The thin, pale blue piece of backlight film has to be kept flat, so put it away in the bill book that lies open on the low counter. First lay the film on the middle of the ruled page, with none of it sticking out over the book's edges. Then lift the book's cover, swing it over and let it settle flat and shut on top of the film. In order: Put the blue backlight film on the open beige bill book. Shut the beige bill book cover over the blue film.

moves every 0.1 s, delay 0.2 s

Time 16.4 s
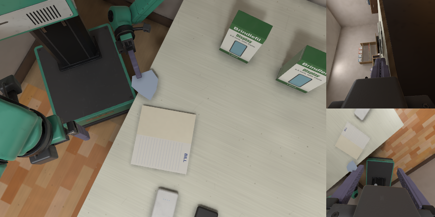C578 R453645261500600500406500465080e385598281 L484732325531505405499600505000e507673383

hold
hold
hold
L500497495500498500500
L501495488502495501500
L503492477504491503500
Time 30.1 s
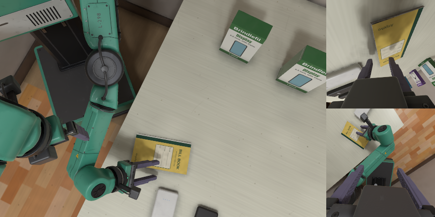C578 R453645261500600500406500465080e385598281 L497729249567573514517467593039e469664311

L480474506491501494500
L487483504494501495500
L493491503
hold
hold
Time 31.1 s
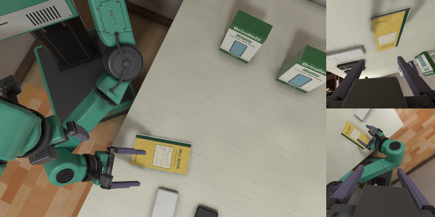C578 R453645261500600500406500465080e385598281 L487713250574567500518479596080e478667315

hold
hold
hold
hold
hold
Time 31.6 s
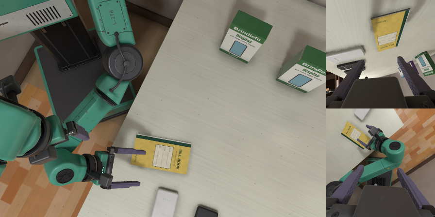C578 R453645261500600500406500465080e385598281 L487713250574567500518479596080e477667315

done
